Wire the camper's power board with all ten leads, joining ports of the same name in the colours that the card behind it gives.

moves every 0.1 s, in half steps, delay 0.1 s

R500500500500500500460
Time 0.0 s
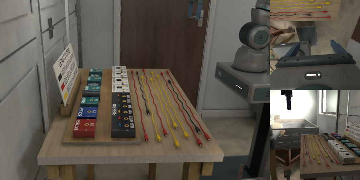C521 R578535610500600501487499599110e654454571

R489498481500500502460
R469494452500500504460
R451490423498500504460
R442488410498500506469
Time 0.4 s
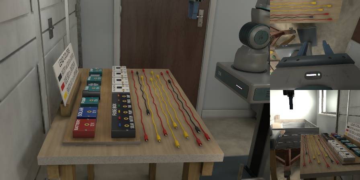C521 R574535603498600501487499599038e654454571

R438486404499500508500
R438486402499500508500
R438486402499500508500
R436488404497500508500
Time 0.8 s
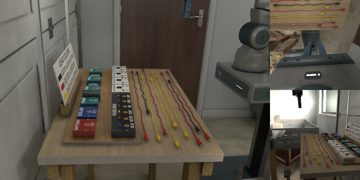C521 R561532583493600500487499599022e650453570

R438488404497498508500
R438486402499498508500
R438486402499500508500
R438488404497500508500
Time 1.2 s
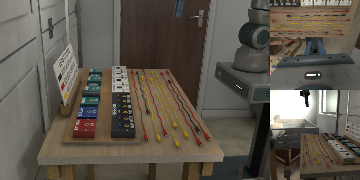C521 R548529563487599499487499599022e642453568

R436488404497500508500
R436488402499500510500
R438486402499500510500
R440486404499500508500
